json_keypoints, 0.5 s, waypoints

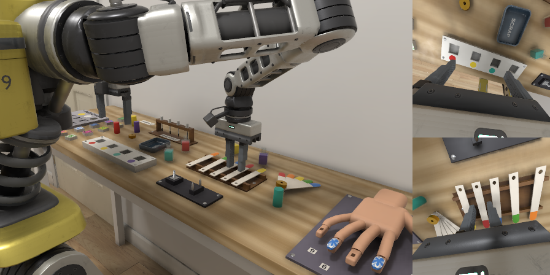R 407 -196 43, 0 0 -100, 10 99 0, 26. L 341 199 118, 0 0 -100, 0 -100 0, 110. Base. Camera -247 -576 377, 76 56 -33, 59 -81 1
{"right": {"points": [407.4, -196.0, 163.1, 404.5, -218.7, 43.1, 409.3, -172.9, 43.1]}, "left": {"points": [341.3, 199.2, 237.6, 341.3, 134.2, 117.7, 341.3, 264.2, 117.6]}, "base": [0.0, 0.0, 0.000]}

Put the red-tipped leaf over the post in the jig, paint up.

{"right": {"points": [406.2, -195.6, 148.0, 403.5, -218.5, 28.0, 408.6, -172.7, 28.0]}, "left": {"points": [341.1, 199.2, 237.6, 341.0, 134.1, 117.6, 341.1, 264.1, 117.6]}}
